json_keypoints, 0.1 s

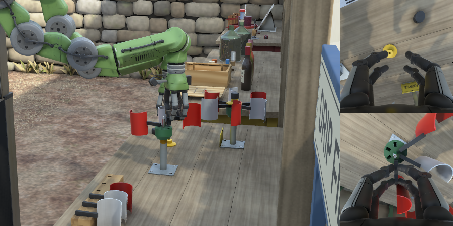R 587 21 191, 1 -1 -100, -54 84 -1, 4, tips 18 -10 146, 18 10 146, -18 9 146, -18 -10 146. L 510 294 111, 0 0 -100, 30 95 0, 37, tips 19 27 147, 18 -26 147, -18 -26 147, -18 26 146. Base. Camera 929 -1780 718, -19 94 -27, 98 20 1
{"right": {"points": [586.4, 22.1, 310.6, 593.6, 11.3, 190.8, 580.9, 31.1, 190.5], "thumb": [18.4, -9.7, 146.1], "index": [18.4, 9.8, 146.0], "middle": [-18.4, 9.5, 146.0], "ring": [-18.4, -10.1, 145.8]}, "left": {"points": [510.1, 294.0, 230.6, 518.9, 321.1, 110.6, 501.6, 267.1, 110.5], "thumb": [18.7, 26.6, 146.8], "index": [18.4, -26.1, 146.6], "middle": [-18.4, -26.3, 146.6], "ring": [-18.4, 25.9, 146.3]}, "base": [0.0, 0.0, 0.000]}

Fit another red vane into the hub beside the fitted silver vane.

{"right": {"points": [586.9, 22.0, 301.7, 592.5, 12.6, 181.8, 581.4, 29.2, 181.6], "thumb": [18.4, -0.2, 142.1], "index": [18.4, -2.7, 140.6], "middle": [-18.4, -3.5, 140.6], "ring": [-18.4, 2.4, 141.3]}, "left": {"points": [510.3, 293.8, 230.5, 519.2, 321.1, 110.5, 501.8, 266.8, 110.5], "thumb": [18.7, 26.9, 146.9], "index": [18.4, -26.0, 146.5], "middle": [-18.4, -26.9, 146.4], "ring": [-18.4, 26.2, 146.3]}, "base": [-0.1, -0.2, 0.000]}
